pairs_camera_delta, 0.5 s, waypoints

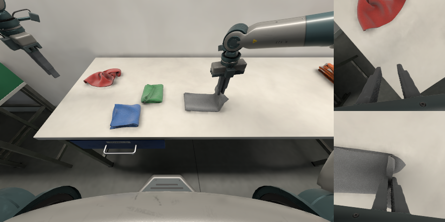R 286 -101 594, 16 61 78, 99 -7 -15, 8. L -543 -180 528, 0 61 79, 87 39 -30, 39. Base. Head 0 52. Camera 1289, 0 -61 -79

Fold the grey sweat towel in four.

R: position x=-69 y=-12 z=-12 rotation rx=-0.4 ry=+12.5 rz=-9.6 grip=-3 | L: position x=-1 y=+0 z=+0 rotation rx=+0.0 ry=+0.1 rz=+0.0 | base forward=+0 left=+0 turn_left=+0.0
